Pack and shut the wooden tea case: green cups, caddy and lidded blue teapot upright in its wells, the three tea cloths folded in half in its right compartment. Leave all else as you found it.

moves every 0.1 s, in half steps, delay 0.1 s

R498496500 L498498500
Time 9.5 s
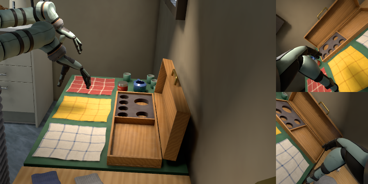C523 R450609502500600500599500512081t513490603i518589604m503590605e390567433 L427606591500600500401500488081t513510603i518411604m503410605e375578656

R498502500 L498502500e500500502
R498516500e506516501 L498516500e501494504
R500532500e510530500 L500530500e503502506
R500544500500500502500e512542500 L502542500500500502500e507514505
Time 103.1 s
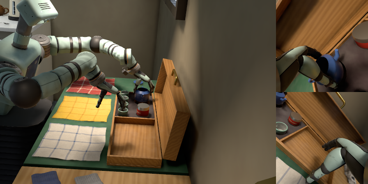C523 R482639524500600500600500501081t513490603i518589604m503590605e421599458 L516656604500600501400500499070t513504605i518422605m503421606e449615665

L496498503
hold
L498496500
hold
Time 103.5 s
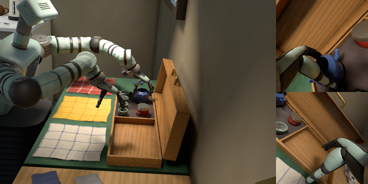C523 R482639524500600500600500501081t513490603i518589604m503590605e421599458 L516657604500600501400500498070t513504605i518422605m503421606e449615665

hold
hold
hold
L496496503
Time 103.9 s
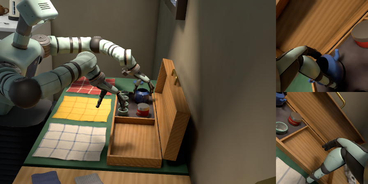C523 R482639524500600500600500501081t513490603i518589604m503590605e421599458 L516657604500600501400500499070t513504605i518422605m503421606e449615665

L497496505
hold
hold
hold
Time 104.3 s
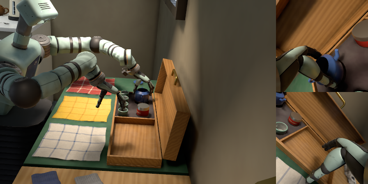C523 R482639524500600500600500501081t513490603i518589604m503590605e421599458 L516657605500600501400500498070t513504605i518422605m503421606e449615666

L498498500
L498500500
L498502500
L500504502
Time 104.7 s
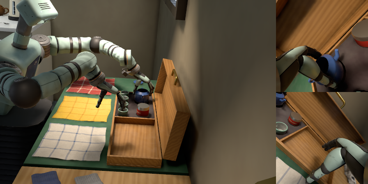C523 R482639524500600500600500501081t513490603i518589604m503590605e421599458 L516658605500600501400500499070t513504605i518422605m503421606e449615665

L500506502
L498508500t500484502
L498506500
L498506500
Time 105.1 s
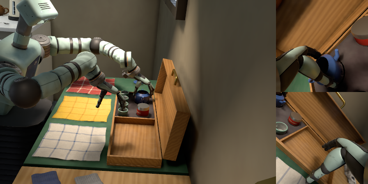C523 R482639524500600500600500501081t513490603i518589604m503590605e421599458 L517660605500600501400500498070t513504605i518422605m503421606e449617665

L498506500
L496506501
L496508501
L498508502
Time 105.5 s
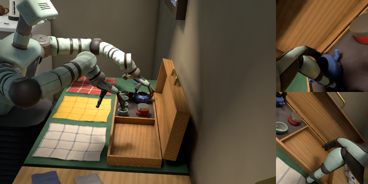C523 R482639524500600500600500501081t513490603i518589604m503590605e421599458 L517663605500600501400500498070t512504605i518422605m503421606e449618665

L498506502
L496506501
L496506501
L498504500
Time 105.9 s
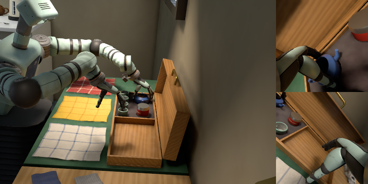C523 R482639524500600500600500501081t513490603i518589604m503590605e421599458 L517665605500600501400500498070t512504605i518422605m503422605e449619665

L498502500
L498496500
hold
hold
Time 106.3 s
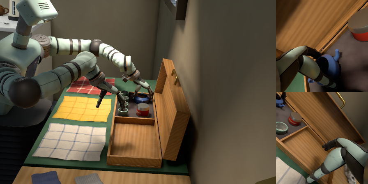C523 R482639524500600500600500501081t513490603i518589604m503590605e422599458 L517665605500600501400500498070t512505605i518423605m503422605e449619665

hold
hold
hold
Lt500488502i499510501m500504500
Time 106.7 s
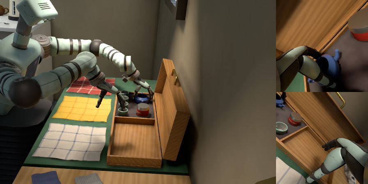C523 R482639524500600500600500501081t513490603i518589604m503590605e421599458 L517665605500600501400500498070t512505605i518423605m503422605e449619665

Lt500497501i500503500m500501500
Lt500501500i500499500m500499500
Lt500501500i500499500m500498500
Lt500501500i500498500m500498500
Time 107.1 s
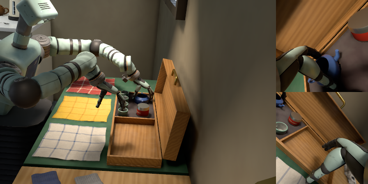C523 R482639524500600500600500501081t513490603i518589604m503590605e421599458 L517665605500600501400500498074t512507604i518421605m503420605e449619665

Lt500501500i500498500m500497500
Lt500502499i500497500m500497500
Li500498500
Lt500501500i500496500m500496500
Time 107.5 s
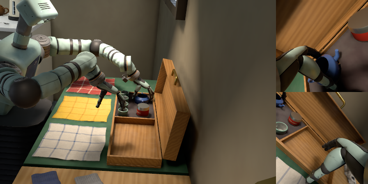C523 R482639524500600500600500501081t513490603i518589604m503590605e421599458 L517665605500600501400500498079t512509604i518418605m503417605e449619665

Lt500499500i500496500
Lt500498501
hold
hold
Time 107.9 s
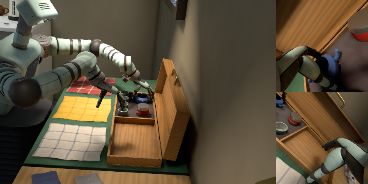C523 R482639524500600500600500501081t513490603i518589604m503590605e421599458 L517665605500600501400500498081t512508604i518413605m503414606e449619665

hold
hold
hold
hold
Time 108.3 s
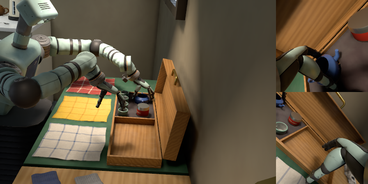C523 R482639524500600500600500501081t513490603i518589604m503590605e421599458 L517665605500600501400500498081t512507604i518414605m503414606e449619665

L498490502
L498482502
L498474500
L496468501
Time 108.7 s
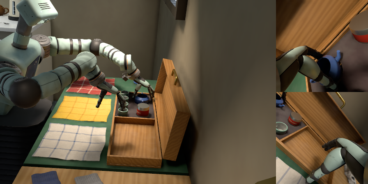C523 R482639524500600500600500501081t513490603i518589604m503590605e421599458 L517662605500600501400500499081t512507604i518414605m503414606e449618665

L496466501
L498466500
L498472502
L498480502
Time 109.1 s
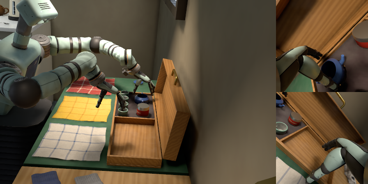C523 R482639524500600500600500501081t513490603i518589604m503590605e421599458 L517655605500600501400500498081t512507604i518414605m503414606e449614665

hold
hold
L496496503t500499500
L495496507t500493500i500506500m500505500
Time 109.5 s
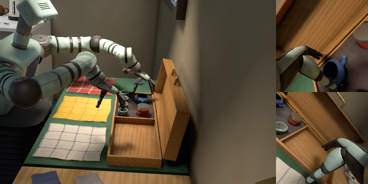C523 R482639524500600500600500501081t513490603i518589604m503590605e421599458 L517654605500600501400500498081t512507604i518414605m503414606e449614665

L494494513t500488500i500511500m500511500
L494492523t500488500i500511500m500511500
L491492534t500489500i500510500m500511500
L487490547t500488500i500511500m500512500
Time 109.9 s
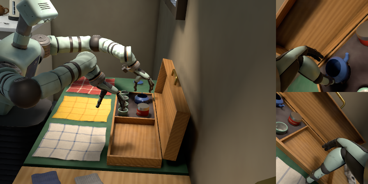C523 R482639524500600500600500501081t513490603i518589604m503590605e421599458 L516653610500600501400500499056t512494605i518426605m503425606e447613670

L485488559498500500500t500494500i500511500m500511500
L484488563t500495500i500504500m500505500
L486490563t500501500
L490494562t501494499i500503499m500502499
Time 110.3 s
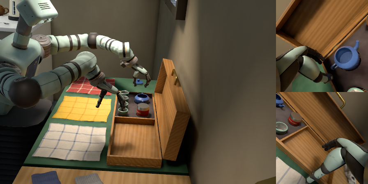C523 R482639524500600500600500501081t513490603i518589604m503590605e421599458 L513652623500600500400500499041t512488605i518434606m503434606e441613680

L492494562t500499500i500502500m500502500
L494496564500498500500t500497500i500503500m500502500
L496500563t500491499i500506499m500504499
L498502563t500499500i500501500m500501500
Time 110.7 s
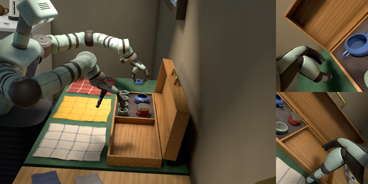C523 R482639524500600500600500501081t513490603i518589604m503590605e421599458 L512652637500600500400500498034t513484604i518437605m503437605e434612689

L498502563t500501500i500499500m500499500
L498502563500498500500
L498502563m500499500
L500502563
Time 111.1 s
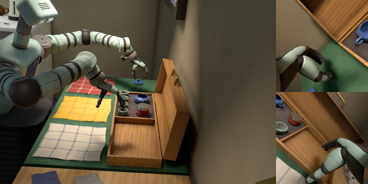C523 R482639524500600500600500501081t513490603i518589604m503590605e421599458 L512653651500600499400500497035t513484604i518437605m503436605e427612695

L498502561
L498502561502498500500
L500502563
L498502563500498500500
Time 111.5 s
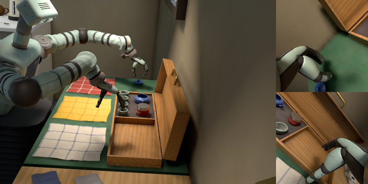C523 R482639524500600500600500501081t513490603i518589604m503590605e421599458 L512654665500600500400500496036t513485604i518437605m503436605e422612699

L498502561e483494511
L498502563
L498504561
L499514557500498500500
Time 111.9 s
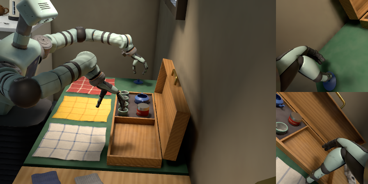C523 R482639524500600500600500501081t513490603i518589604m503590605e421599458 L512655679500600500400500496036t513485604i518437605m503436605e417611702

L500526551
L499540533
L497550517
L497546507
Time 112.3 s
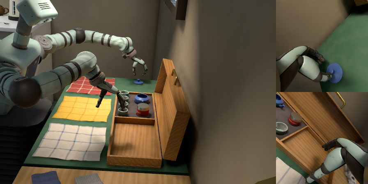C523 R482639524500600500600500501081t513490603i518589604m503590605e422599458 L512665687500600499400500495036t513485604i518437605m503436605e416615703

L498536500
L498524498
L498514498
hold
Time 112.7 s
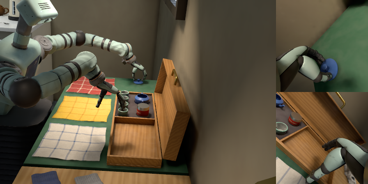C523 R482639524500600500600500501081t513490603i518589604m503590605e422599458 L512671688500600499400500495036t513485604i518437605m503436605e416617703

hold
hold
L498496498
hold
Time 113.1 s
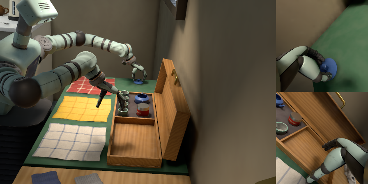C523 R482639524500600500600500501081t513490603i518589604m503590605e421599458 L512671688500600500400500495036t513485604i518437605m503436605e416617703

L497496496
hold
hold
hold
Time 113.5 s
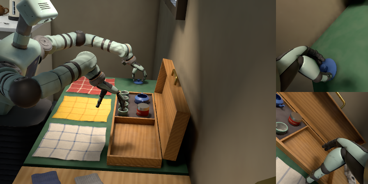C523 R482639524500600500600500501081t513490603i518589604m503590605e422599458 L512671687500600500400500495036t513485604i518437605m503436605e416617703

Lt500495500i500505500m500505500
hold
Lt500495500m500505500
Lt500496500i500505500m500505500
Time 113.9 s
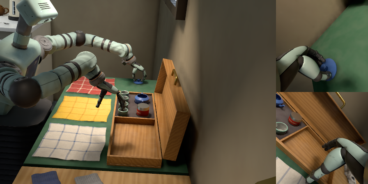C523 R482639524500600500600500501081t513490603i518589604m503590605e422599458 L512671687500600500400500495027t513480604i518441605m503441605e416617702

Lt500496500i500505500m500505500
Lt500496500i500505500m500505500
Lt500496500i500505500m500505500
Lt500496500i500505500m500505500
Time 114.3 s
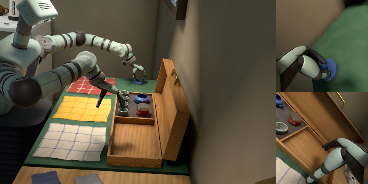C523 R482639524500600500600500501081t513490603i518589604m503590605e422599458 L512671687500600500400500495017t513476604i518447605m503447605e416617702

Lt500496500i500505500m500505500
Lt500496500i500505500m500505500
Lt500495500i500505500m500505500
Lt499500500i500505500m500501500
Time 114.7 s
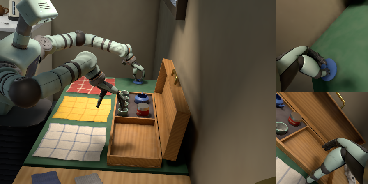C523 R482639524500600500600500501081t513490603i518589604m503590605e422599458 L512671687500600500400500495009t513473605i518452606m503451606e416617702

Lt500497499i500502499m500501499
Lt500493498i500504498m500502499
Lt501490497i500504498m500503499
Lt501492498i500503499
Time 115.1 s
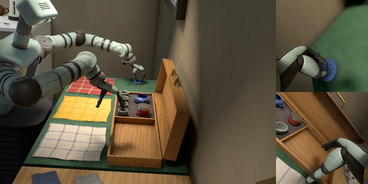C523 R482639524500600500600500501081t513490603i518589604m503590605e422599458 L512671687500600500400500495007t513472605i518453605m503452605e416617703

Li499504499
hold
hold
hold
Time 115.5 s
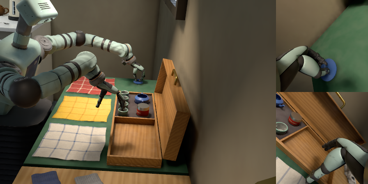C523 R482639524500600500600500501081t513490603i518589604m503590605e422599458 L512671687500600500400500495007t513472604i517453606m503452606e416617702

hold
hold
L498490498
L498480498
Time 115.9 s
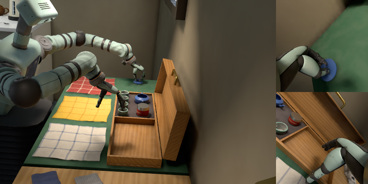C523 R482639524500600500600500501081t513490603i518589604m503590605e422599458 L512671687500600500400500495007t513472604i517453606m503452606e416617703

L498466498
L496452499
L495440497
L496434490
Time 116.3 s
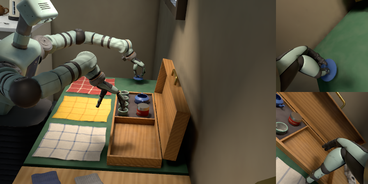C523 R482639524500600500600500501081t513490603i518589604m503590605e421599458 L511662687500600500400500495007t513472604i517453606m503452606e416614703

L496440474
L495452458
L497466446
L498480438500502500500
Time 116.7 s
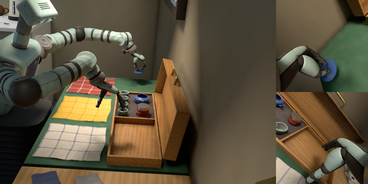C523 R482639524500600500600500501081t513490603i518589604m503590605e422599458 L511651679500600500400500495007t513472604i517453606m503452606e417610702

L497488434t500493498m501504498
L497492434500502500500t500492498i500505498
L498492436t500491498i500506498
L497492434t500492498i500505498e533498477
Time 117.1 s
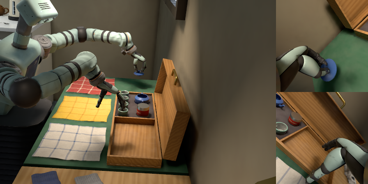C523 R482639524500600500600500501081t513490603i518589604m503590605e422599458 L511650664500600500400500496007t513472605i518453605m504452605e422611699

L497494434500502500500t500491497
L497494434t500492497
L498494436t500493498i500504499
L500492435500502500500
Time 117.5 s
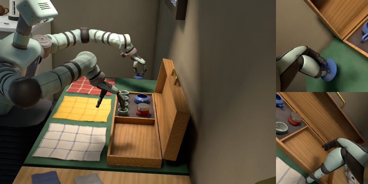C523 R482639524500600500600500501081t513490603i518589604m503590605e422599458 L511649649500600500400500497007t513472604i518453605m504452605e428610694

L499492433
L500492435
L500494435
L502494435
